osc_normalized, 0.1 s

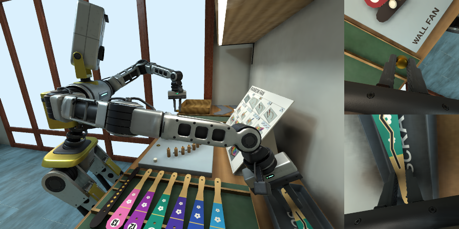R 691 -481 855, 56 -20 -81, -76 27 -59, 15. L 482 198 938, 0 0 -100, -100 6 0, 20. Base. Camera 389 -778 1186, 6 96 -27, 100 -7 -4

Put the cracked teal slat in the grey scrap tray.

[-0.001, -0.001, -0.004, 0.000, 0.000, 0.000, 1.00, 0.000, 0.000, 0.000, 0.000, 0.000, 0.000, 0.99, 0.000, 0.000, 0.000]
